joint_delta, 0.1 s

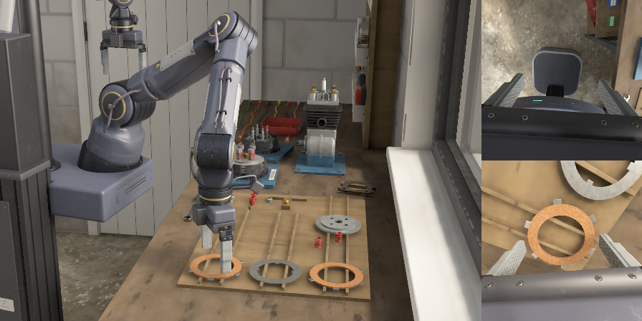R joints 97 38 -46 97 55 52 -118, -208 -541 45, 0 0 -100, -76 -65 0, 110. L joints -46 28 -6 93 -13 74 46, 376 -20 291, 0 0 -100, 0 -100 0, 110. Torso joints 532. Base. Camera -1390 -1011 668, 90 32 -31, 33 -94 0

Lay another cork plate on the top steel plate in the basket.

R502505504499504496498500 B500500500
